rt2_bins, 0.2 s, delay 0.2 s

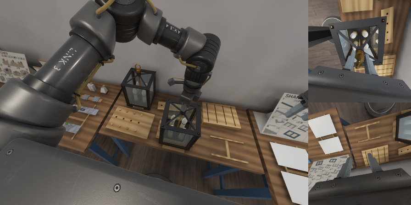R 490 -469 383, 0 0 -100, -1 100 0, 48. L 477 -45 318, -1 0 -100, 95 -33 -1, 27. Base. Head 14 52. Camera 122 19 769, 60 15 -79, 25 -97 0

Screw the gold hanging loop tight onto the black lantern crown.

0 128 128 128 128 128 128 145 128 128 128 128 128 41 216 128 128 128 128 128
